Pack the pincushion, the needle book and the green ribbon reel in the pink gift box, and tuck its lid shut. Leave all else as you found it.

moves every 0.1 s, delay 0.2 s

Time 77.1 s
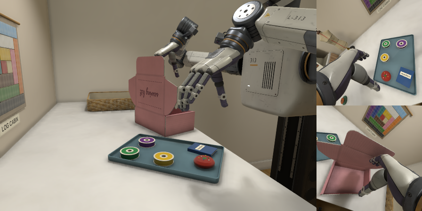C512 R506512461500600500404500471096t515488623i521606624m504606625r487607622l472604602e528491547 L529525370500600500596500529096t515512623i521394624m504394625r487393622l472396602e594499308

hold
R500499500 L500499500
R500495500e500495500 L500495500e500495500
R500490500e500489500 L500490500e500490500
R500484500e500484500 L500485500e500484500
R500480500e500481500 L501481500e500480500
R500476500e500478500 L500476500e499478500
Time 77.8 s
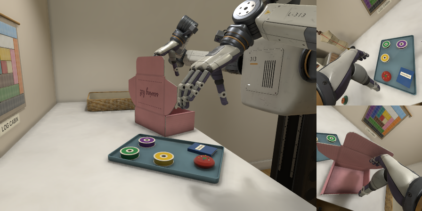C512 R506509461500600500404500471096t515488623i521606624m504606625r487607622l472604602e528488547 L529522370500600500596500529096t515512623i521394624m504394625r487393622l472396602e594495308

R500473500e499477499 L500473500e499477501
R500476500e499478499 L500476500e499478500
R500478500e500477500 L500477500e500477500
R500477500e500476500 L500476500e500476500
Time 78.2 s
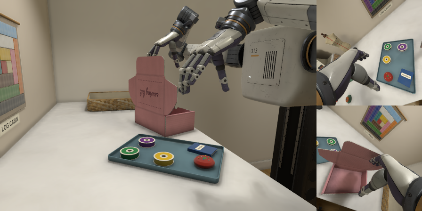C512 R506499461500600500404500471096t515488623i521606624m504606625r487607622l472604602e528478546 L530512370500600500596500529096t515512623i521394624m504394625r487393622l472396602e594486308

R500476500e500476500 L500476500e500475500
R500477500e500477500 L500477500e500476500
R500477500e500476500 L500477500e500477500
R500477500e500476500 L500477500e500477500
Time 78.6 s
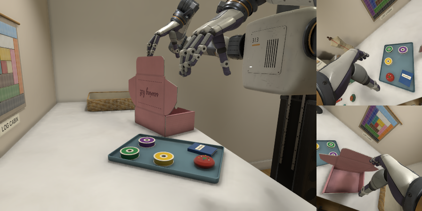C512 R506488461500600500404500471096t515488623i521606624m504606625r487607622l472604602e528469546 L529501370500600500596500529096t515512623i521394624m504394625r487393622l472396602e594476308

R500476500e500476500 L500476500e500476500
R500477500e500476500 L500477500e500476500
R500475500e500475500 L500475500e500475500
R500475500e500475500 L500475500e500475500
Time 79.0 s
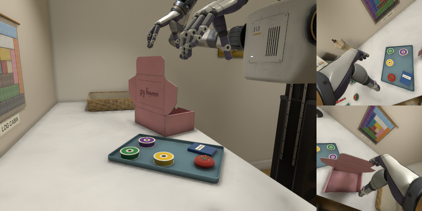C512 R506479461500600500404500471096t515488623i521606624m504606625r487607622l472604602e528459547 L529492370500600500596500529096t515512623i521394624m504394625r487393622l472396602e594466308

R500475500e500475500 L500474500e500475500
R500477500e500477500 L500477500e500477500
R500477500e500477500 L500477500e500477500
R500477500e500477500 L500478500e500477500
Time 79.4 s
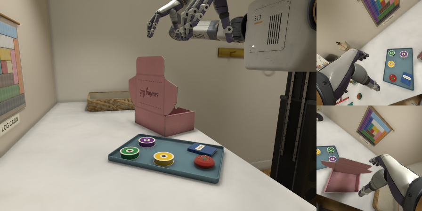C512 R506468461500600500404500471096t515488623i521606624m504606625r487607622l472604602e528449547 L530481370500600500596500529096t515512623i521394624m504394625r487393622l472396602e594456308

R500477500e500477500 L500477500e500477500
R500477500e500477500 L500477500e500477500
R500478500e500477500 L500477500e500477500
R500480500e500478501 L500480500e501478500
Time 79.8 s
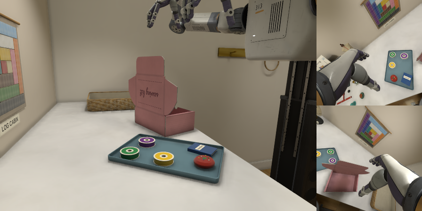C512 R506459461500600500404500471096t515488623i521606624m504606625r487607622l472604602e528439547 L530472370500600500596500529096t515512623i521394624m504394625r487393622l472396602e594447308

R500485500e501481501 L500485500e501481499
R500490500e501487501 L500491500e501487500
R500495500 L500495500
hold
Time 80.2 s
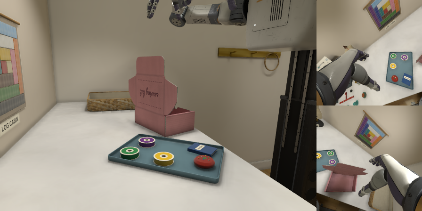C512 R506452461500600500404500471096t515488623i521606624m504606625r487607622l472604602e529432547 L530466370500600500596500529096t515512623i521394624m504394625r487393622l472396602e595439308

hold
hold
hold
B500501498
L500500500 B500504491
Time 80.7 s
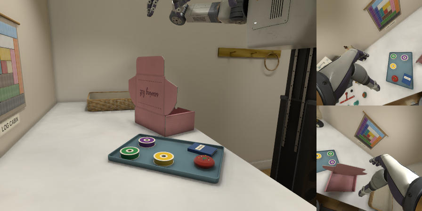C512 R506452461500600500404500471096t515488623i521606624m504606625r487607622l472604602e529431547 L529465370500600500596500529096t515512623i521394624m504394625r487393622l472396602e595439308

B500510479
B500516466
B499521453
B498526444
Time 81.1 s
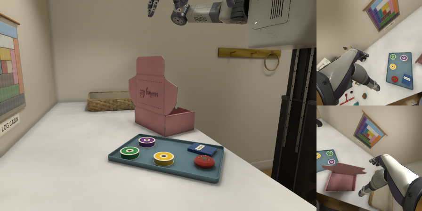C512 R508452463500600500403500475096t515488623i521606624m504606625r487607622l472604602e535431549 L527465372500600500597500525096t515512623i521394624m504394625r487393622l472396602e588439306

B497531435
B496534428
B493536423
B490536422
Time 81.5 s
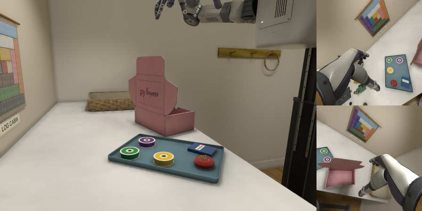C512 R518452474500600500400500495096t515488623i521606624m504606625r487607622l472604602e560431552 L519465380500600500600500505096t515512623i521394624m504394625r487393622l472396602e567439304

B489536421
B488535422
B486532426
B485527434
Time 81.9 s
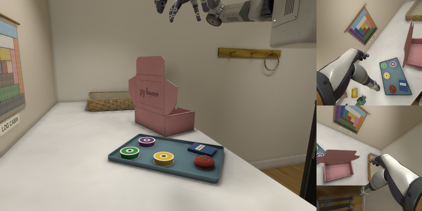C512 R534452483500600500401500515096t515488623i521606624m504606625r487607622l472604602e595431550 L516465391500600500599500485096t515512623i521394624m504394625r487393622l472396602e545439307

B486523442
B488519452
B491513464
B494508476
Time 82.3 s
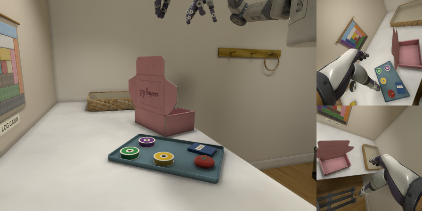C512 R552452489500600500406500534096t515488623i521606624m504606625r487607622l472604602e623431544 L517465402500600500594500467096t515512623i521394624m504394625r487393622l472396602e531439314

B497504488
hold
hold
hold
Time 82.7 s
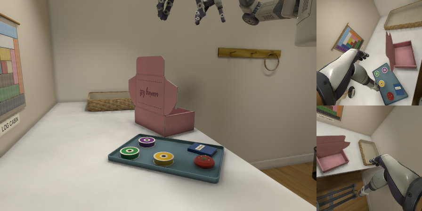C512 R558452490500600500408500539096t515488623i521606624m504606625r487607622l472604602e630431542 L518465406500600500592500461096t515512623i521394624m504394625r487393622l472396602e528439316

hold
R496509498500497500500t500503501i500497501m500496500r500497500l500498501 L502509496500503500500t500497501i500503501m500504500r500504500l500502501
R490520496500493500500t500512501i500488501m500488500r500488500l500491505 L504519492500506500500t500489501i500512501m500512500r500512500l500509505
R483533494500488500500m500488500r500488500l500492504 L506532486500510500500t500488501m500512500r500512500l500508504
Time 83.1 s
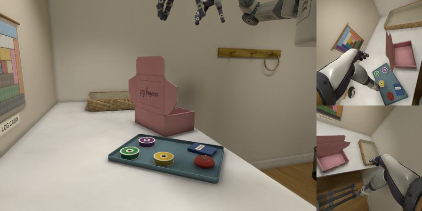C512 R558452490500600500408500539096t515488623i521606624m504606625r487607622l472604602e630432542 L518465406500600500592500461096t515512623i521394624m504394625r487393622l472396602e528440315

R479541492500484500500t500512500i500489500m500488500r500489500l501493503 L507541482501513500500t500488500i500511500m500512500r500512500l501507503
R477547491500481500500t500511500i500489500m500488500r500488500l501489503 L508547479501515500500t500497500i500501500m500501500r500506500l501505502
R476548491500481501500t500513500i500488500m500488500r500488500l500487502 L509548479500516500500t500484501i500508501m500505500r500505500l500503501
R475550492500480501500t500513500i500489500m500488500r500488500l499489500e496522498 L510550479500516501500t500494500i500502500m500502500
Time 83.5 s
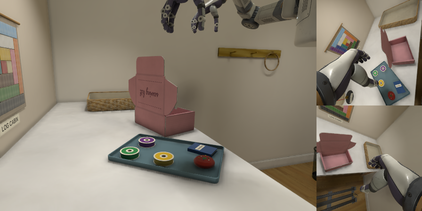C512 R551466488501600500402501521073t515503624i521591626m504591625r488592622l473592608e629440543 L520479400500600500585500448074t515498624i521409626m504409625r488409622l473408608e538446302

R475549492500480501500t500511500i500489500m500488500r500488500e492520496 L510550479501516501500t501481499i500509500m500506500l499500500
R475549492500481500500t500510500i500488500m500488500r500488500l500492499e490519496 L510550479501516500500t500505499i500500499m500502500
R475549491500481501500t500509500i500494500m500495500r500495500l500496500 L509549479501517500500
R475549491500480501500t500503500i500495500m500495500r500495500l500495500 L509549479501517500500
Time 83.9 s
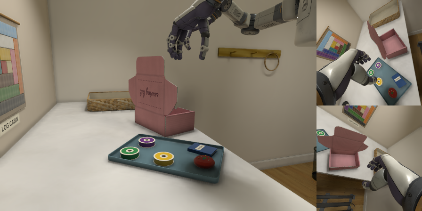C512 R539489484501600500400501490039t515519625i521573626m504573625r488574622l473577609e625449541 L525502390499600501569501427055t516484625i521415626m504413625r488412622l473412610e551449289

R476549492500480501500t500503500l500497500 L509549479500516500500
R476549492499481500500t500505499i500495499m500497499r500498500 L509550479500516500500
R475548492499481500500t500501500i500499500m500499500 L509549479501516500500
R475549491500481501500t500501500 L509549479501516500500
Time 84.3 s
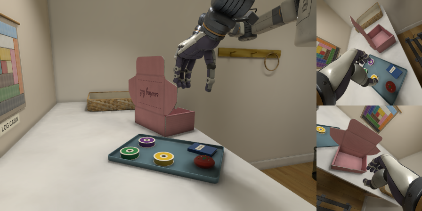C512 R531506481500600500406500466030t515524625i521569626m504568625r488569622l473572609e619458538 L528520382500600501552501415066t515494624i521412625m504412625r488412622l473412610e559448284

R475549491500481501500t500499500m500501500 L508549480501515501500
R478550492500483501500e476520481 L507550484500512501500
R482550494500486501500 L505549487500509500500
R489541497501492501500 L503540493500506500500
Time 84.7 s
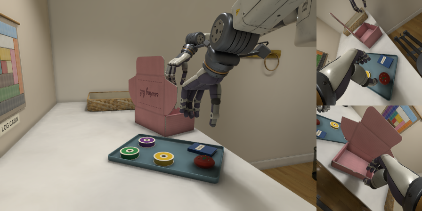C512 R519529477501600500420500440028t515525624i521568626m504568625r488569622l473571609e609467530 L532543373499600502531502405066t515494624i521412625m504412625r488412622l473412610e560451284

R495531499500496500500 L502529497e490511509
R499516500 L501515500e493506506
hold
hold
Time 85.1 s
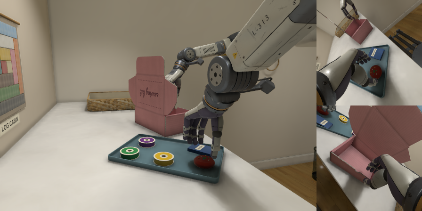C512 R516542476501600500425500434028t515525624i521568626m504569625r488569622l473571609e605473525 L533556371499600502526502403066t515494624i521412625m504412625r488412622l473412610e556456287

L500500500
hold
L500500500
R500501500t500504500i500496499m500496500r500495500l500495500
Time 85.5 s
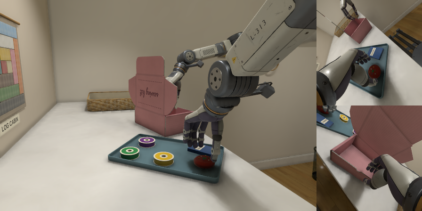C512 R517543476500600500425500434028t515525624i521568626m504569625r488569622l473571609e605473526 L533556371499600502526502403066t515494624i521412625m504412625r488412622l473412610e556456287

R500506499
R500512497t500500501i500499500m500501500
R500517497t500504499i500498500m500500499
R500519498t500500499i500501500m500501500
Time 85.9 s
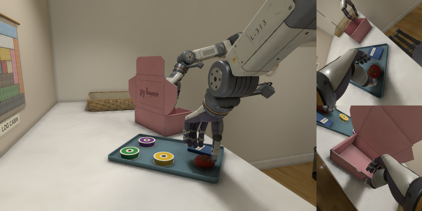C512 R516546475500600500425500434023t515528625i521565625m504567625r488564622l473566609e605474525 L533556371499600502526502403066t515494624i521412625m504412625r488412622l473412610e556456287

R500518500t500505499i500498500m500498500
R500515500t501509498i500496499m500497500
R500509500t501513497i500494498m500496499
Rt500497501i500501500m500499500
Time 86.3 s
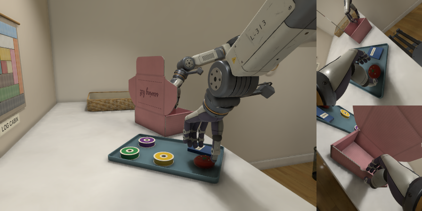C512 R516552475500600500425500434016t515533623i521563625m504565625r488564622l473566609e604478522 L533556371499600502526502403066t515494624i521412625m504412625r488412622l473412610e556456287

R499500500t499492502m500500501
Rt499497502i500500501m500497501r500495500l500495500
Ri500498501
Ri500497500m500495500r500494500l500495500
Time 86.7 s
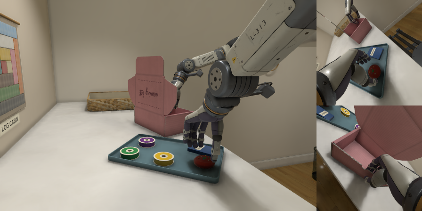C512 R516553475500600500425500434014t515533624i521562625m504562625r488562622l472564609e604478522 L533556371499600502526502403066t515494624i521412625m504412625r488412622l473412610e556456287

Rt500504500i500496500m500495500r500494500l500495500
Ri500495500m500495500r500494500l500495500
Rt500504500m500495500r500494500l500495500
Rt500504500i500495500m500495500l500495500
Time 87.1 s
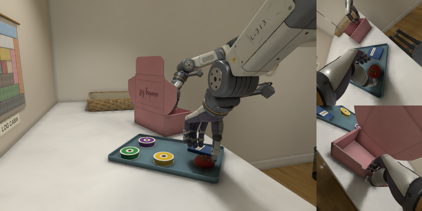C512 R516553475500600500425500434006t515537624i521558625m504557625r488555622l472558609e604478522 L533556371499600502526502403066t515494624i521412625m504412625r488412622l473412610e556456287

Rt500504500i500495500m500495500
Rt500499500i500495500m500499500
Rt500505498i500498499m500499499r500498499l500497500
Rt501511496i500496498m500498498r500498499
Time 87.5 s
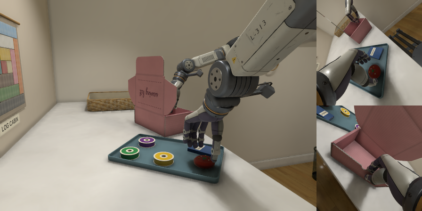C512 R516553475500600500425500434001t515537625i521553626m504553626r487551622l472553609e604478522 L533556371499600502526502403066t515494624i521412625m504412625r488412622l473412610e556456287

Rt502516494i499495497m500496498r500498499
R501500500500501500500i499494497
R503500498500506500500t501514495r501497499
R507500495501512500500i500493497
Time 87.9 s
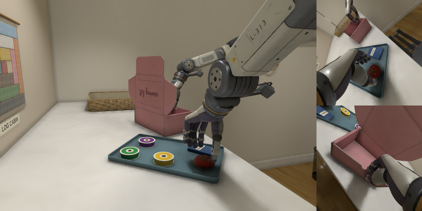C512 R516553475500600500425500434000t515540624i521554625m504553625r487551622l472551609e604478522 L533556371499600502526502403066t515494624i521412625m504412625r488412622l473412610e556456287

R509500492500516500500
R510500492500517500500e509502504
R509500491500518500500e509506502
R508500490500518500500
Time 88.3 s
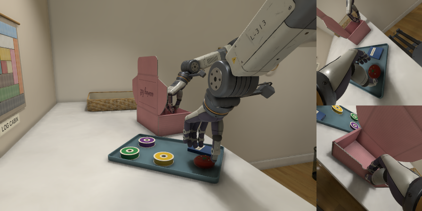C512 R520553472500600500413500450000t515540624i521554625m504552625r488550622l472551609e607478524 L533556371499600502526502403066t515494624i521412625m504412625r488412622l473412610e556456287

R508500490500519500500
R507500490500519500500
R506500489500519500500
R506500488500519500500
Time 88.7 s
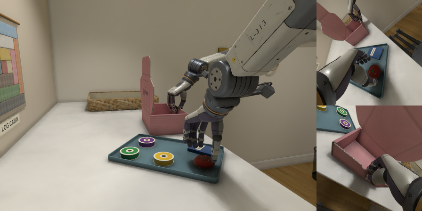C512 R523553468500600500403500477000t515540624i521554625m504552625r488550622l472551609e611484523 L533556371499600502526502403066t515494624i521412625m504412625r488412622l473412610e556456287

R505500488500519500500
R504500488500519500500
R503500489500517500500
R503500490500515500500t501510497i499495499m500497499r500498499
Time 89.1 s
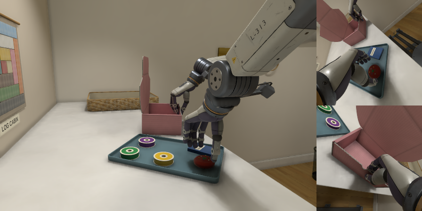C512 R525553463500600500400500504000t515540624i521554625m504552625r488550622l472551609e612492517 L533556371499600502526502403066t515494624i521412625m504412625r488412622l473412610e556456287

R502500494500509500500t500503499i500498499m500499499r500499500
Rt500499500i500501500m500501500r500501500l500501500
Rt500497500i500503500m500503500r500504500l500504500
Rt500495500i500505500m500505500l500505500
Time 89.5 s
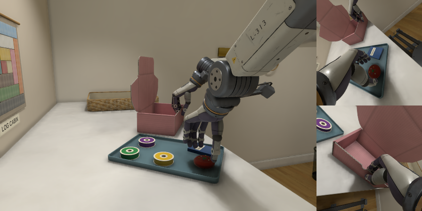C512 R526553461500600500401500514001t515538624i521555625m504553625r488551622l472551609e612495514 L533556371499600502526502403066t515494624i521412625m504412625r488412622l473412610e556456287

Rt500493500i500507500m500508500r500508499l500512500
Rt500496500i500504500r500508500l500509500
Rt500498500i500502500r500507500l500507500
hold
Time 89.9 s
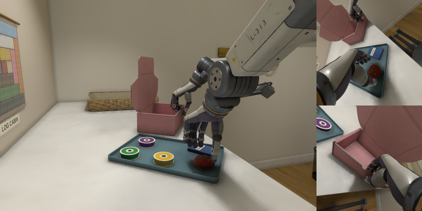C512 R526553461500600500401500514014t515532624i521561625m504561625r488560621l472562609e612495514 L533556371499600502526502403066t515494624i521412625m504412625r488412622l473412610e556456287

hold
hold
R500489500t500494500i500506500m500506500r500506500l500506500e497494504
R500476500t500493500i500507500m500507500r500507500l500507500e496489507
R499459502499500500500e495484511
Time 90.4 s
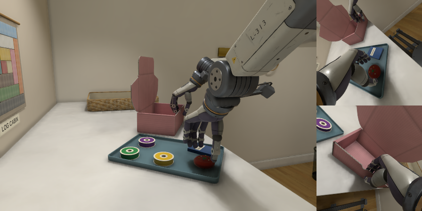C512 R526553461500600500401500514015t515532624i521562625m504562625r488563621l472564609e611495514 L533556371499600502526502403066t515494624i521412625m504412625r488412622l473412610e556456287

R499451507497501501500t500506500i500496500m501495500r500495500l500494500e498482515
R498454521491501502500t500506500i500496500m501495500r500495500l500495500
R497463535485502503500t500506500i500495500m500495500r500495500l501494500
R497472544481502503500t499500500i499500500m500499500r500496500
